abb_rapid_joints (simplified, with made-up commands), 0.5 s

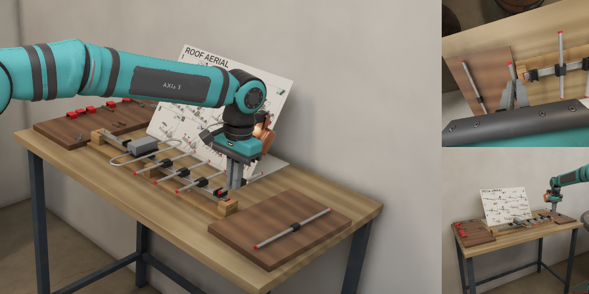R joints -22 1 103 -1 76 -14, 619 226 104, 1 -1 -100, -59 81 -1, 6. Camera 337 -895 731, 19 89 -42, 98 -18 8
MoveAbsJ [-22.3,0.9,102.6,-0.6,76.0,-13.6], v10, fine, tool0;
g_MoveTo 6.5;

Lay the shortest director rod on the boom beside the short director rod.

MoveAbsJ [-25.9,-1.4,107.0,0.0,74.0,-10.7], v150, fine, tool0;
g_MoveTo 0.5;
